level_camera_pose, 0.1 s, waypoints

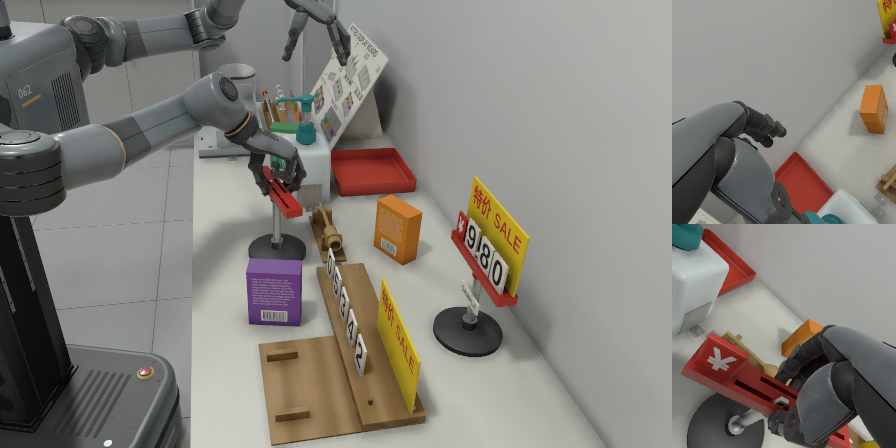R -96 527 976, 2 100 1, 95 -2 31, 25, tips 13 27 123, 25 67 124, 6 70 124, -14 42 56. L -30 332 1191, 0 100 0, -100 0 5, 96, tips 17 13 122, 29 -106 123, 6 -107 125, -18 -107 121. Camera 1483, 2 53 85, 100 -4 0
R476632494502600501595498531025t500500500i500500500m500500500r500500500 L492583548500600500400500505096t500500500i500500500m500500500r500500500

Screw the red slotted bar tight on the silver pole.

R476634494500600500596499528011t511541481i498477492m500478491r500500499 L493583547500600500400500504096
